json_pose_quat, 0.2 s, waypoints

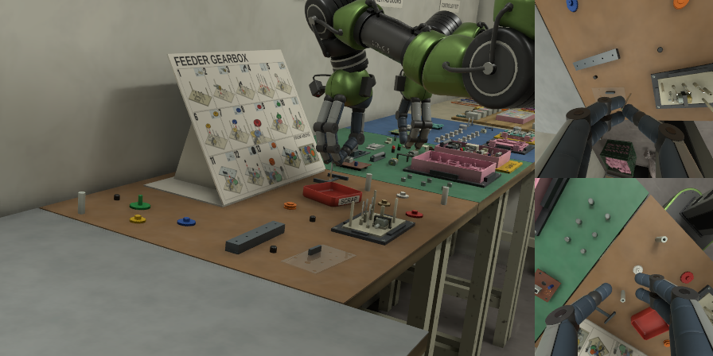R 404 -287 118, -1 0 -100, -71 71 0, 31, tips 0 -25 146, 12 23 147, -12 23 146. L 392 100 142, -6 33 -94, -35 -89 -29, 0, tips 0 7 145, 12 -7 146, -12 -5 146. Base. Camera -87 1169 391, 48 -84 -25, -86 -51 9
{"right": {"position": [0.404, -0.287, 0.118], "rotation": [0.004, 0.383, -0.924, -0.001], "gripper": 0.031, "thumb": [0.000, -0.025, 0.146], "index": [0.012, 0.023, 0.147], "middle": [-0.012, 0.023, 0.146]}, "left": {"position": [0.392, 0.100, 0.142], "rotation": [0.160, -0.971, 0.171, 0.057], "gripper": 0.000, "thumb": [0.000, 0.007, 0.145], "index": [0.012, -0.007, 0.146], "middle": [-0.012, -0.005, 0.146]}, "base": [0.000, 0.000, 0.000]}

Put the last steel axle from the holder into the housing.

{"left": {"position": [0.372, 0.045, 0.130], "rotation": [0.165, -0.949, 0.265, 0.052], "thumb": [0.000, 0.006, 0.145], "index": [0.012, -0.005, 0.146]}}
